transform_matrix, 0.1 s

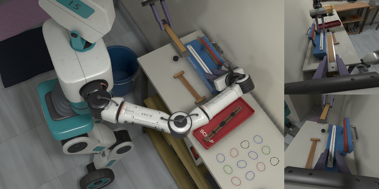R 567 -192 74, -9 70 -70, 99 14 1, 32. L 468 88 127, 10 -76 -64, -99 -13 0, 32. Base. Camera -54 -970 1620, 17 45 -88, 93 -37 -1
right matrix: -0.101 0.991 -0.093 0.567 0.697 0.137 0.703 -0.192 0.710 0.006 -0.705 0.074; gripper: 0.032
left matrix: 0.085 -0.992 0.095 0.468 -0.636 -0.127 -0.761 0.088 0.767 0.004 -0.642 0.127; gripper: 0.032
base: 0.000 0.000 0.000

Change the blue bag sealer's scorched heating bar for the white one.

right matrix: -0.102 0.990 -0.093 0.569 0.697 0.138 0.703 -0.208 0.709 0.007 -0.705 0.098
left matrix: 0.084 -0.992 0.097 0.468 -0.635 -0.128 -0.762 0.088 0.768 0.002 -0.641 0.127; gripper: 0.000
